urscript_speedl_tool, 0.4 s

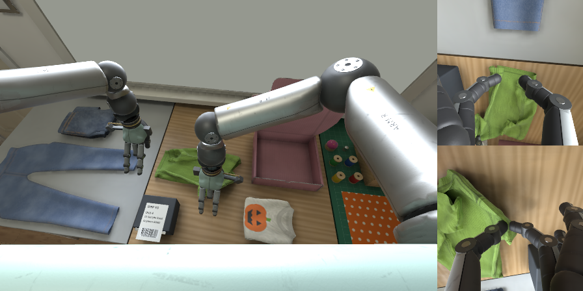R -21 673 243, -1 100 -9, -17 -9 -98, 0, tips 0 -12 143, 23 77 145, 0 5 143, -23 78 145. L -277 637 388, -2 100 -8, 15 8 99, 25, tips 0 22 145, 23 -103 129, 0 -21 146, -23 -101 130. Base. Head 0 57. Camera 749, 0 84 54, 100 0 0

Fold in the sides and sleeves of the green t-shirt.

speedl(in_tool([0.014, 0.062, 0.060, 0.00, 0.00, 0.00]), a=5) # right
rq_move(255) # right
set_thumb([0.000, 0.000, 0.000]) # right
set_index([0.000, 0.000, 0.000]) # right
set_middle([0.000, 0.000, 0.000]) # right
set_ring([0.000, 0.000, 0.000]) # right
speedl(in_tool([0.000, 0.000, 0.000, 0.00, 0.00, 0.00]), a=5) # left
rq_move(203) # left
set_thumb([0.000, 0.000, 0.000]) # left
set_index([0.000, 0.000, 0.000]) # left
set_middle([0.000, 0.000, 0.000]) # left
set_ring([0.000, 0.000, 0.000]) # left
set_base([0.000, 0.000, 0.000])
set_head([0.00, 0.00])
